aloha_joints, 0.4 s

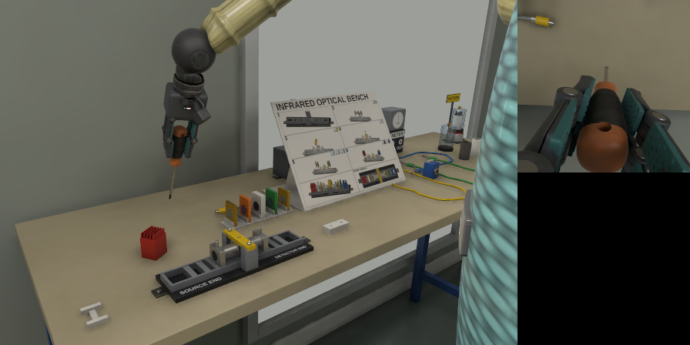R joints 136 45 21 107 86 45 -86, 791 -432 193, 37 -17 -91, 64 76 12, 30. Torso joints 778. Camera 213 299 433, 43 -85 -32, -89 -45 0
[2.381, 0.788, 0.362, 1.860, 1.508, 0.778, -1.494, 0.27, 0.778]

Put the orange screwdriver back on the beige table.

[2.295, 0.757, 0.343, 1.797, 1.386, 0.679, -1.717, 0.26, 0.778]
